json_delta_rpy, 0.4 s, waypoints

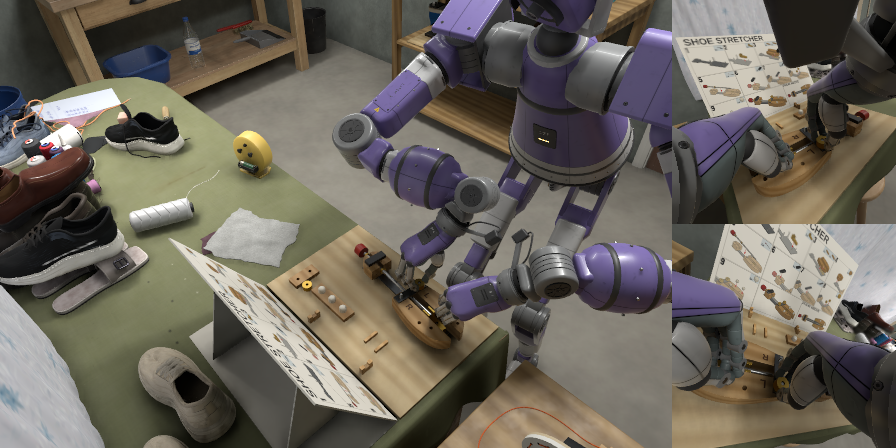R 441 -41 800, 3 -1 -100, 83 -55 3, 12, tips 10 34 123, 24 59 125, 6 61 125, -10 42 57. L 458 34 802, -11 -48 -87, -88 45 -14, 0, tips 14 -42 124, 22 -51 126, 4 -50 125, -11 -46 119. Base. Camera 1008 325 1595, -50 -53 -68, -67 74 -8

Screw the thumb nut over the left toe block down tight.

{"right": {"position": {"x": 0.4, "y": -1.4, "z": 1.5}, "rotation": {"roll": -0.1, "pitch": 0.3, "yaw": -0.4}, "grip": 0.00, "thumb": {"thumb_x": 3.0, "thumb_y": 5.3, "thumb_z": -1.3}, "index": {"index_x": -0.9, "index_y": -2.2, "index_z": -0.9}, "middle": {"middle_x": -0.8, "middle_y": -3.0, "middle_z": -1.1}, "ring": {"ring_x": 0.0, "ring_y": 0.4, "ring_z": -0.4}}, "left": {"position": {"x": -2.1, "y": 0.9, "z": -7.8}, "rotation": {"roll": 0.0, "pitch": 0.9, "yaw": 0.0}, "thumb": {"thumb_x": 0.3, "thumb_y": -3.1, "thumb_z": -0.9}, "index": {"index_x": -0.9, "index_y": 3.7, "index_z": -1.3}, "middle": {"middle_x": -0.1, "middle_y": -0.3, "middle_z": -0.4}, "ring": {"ring_x": -0.9, "ring_y": -5.3, "ring_z": 3.1}}}
